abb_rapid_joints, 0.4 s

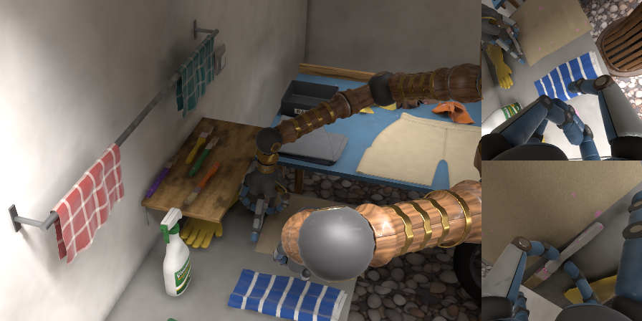R joints 46 63 -99 92 60 -80 43, 699 -212 919, 6 1 -100, 99 11 6, 20, tips 0 -20 163, 146 0 157, 0 20 163, -142 0 161. L joints 56 109 -125 138 67 -25 106, 487 141 1099, 14 -45 -88, -95 -30 0, 38, tips 0 30 175, -27 0 110, 0 -27 179, 12 0 140. Torso joints 505. Base. Camera 279 1205 2206, 27 -76 -59, -95 -32 -1
T_ROB_R: MoveAbsJ [46.3,63.3,-99.1,91.6,60.4,-79.9,43.3], vmax, fine, tool0;
T_ROB_R: g_MoveTo 20.3;
T_ROB_R: Set_thumb [0.0,-19.9,162.9];
T_ROB_R: Set_index [146.3,0.0,157.4];
T_ROB_R: Set_middle [0.1,20.0,162.8];
T_ROB_R: Set_ring [-142.4,-0.4,160.8];
T_ROB_L: MoveAbsJ [56.1,109.4,-125.1,138.2,67.0,-24.6,106.0], vmax, fine, tool0;
T_ROB_L: g_MoveTo 37.7;
T_ROB_L: Set_thumb [0.0,29.8,174.9];
T_ROB_L: Set_index [-26.9,-0.1,110.0];
T_ROB_L: Set_middle [-0.1,-27.5,179.1];
T_ROB_L: Set_ring [12.2,0.2,139.5];
Set_torso [504.8];
Set_base [0.0,0.0,0.0];

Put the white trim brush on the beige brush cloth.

T_ROB_R: g_MoveTo 6.7;
T_ROB_R: Set_thumb [0.0,-13.2,163.0];
T_ROB_R: Set_index [146.3,0.0,157.6];
T_ROB_R: Set_middle [0.1,13.7,163.0];
T_ROB_R: Set_ring [-146.2,-0.4,157.1];
T_ROB_L: g_MoveTo 37.8;
T_ROB_L: Set_thumb [0.0,30.2,175.1];
T_ROB_L: Set_index [-26.2,-0.2,114.3];
T_ROB_L: Set_middle [-0.1,-27.8,179.2];
T_ROB_L: Set_ring [17.8,0.2,128.9];
Set_base [0.0,0.2,0.0];
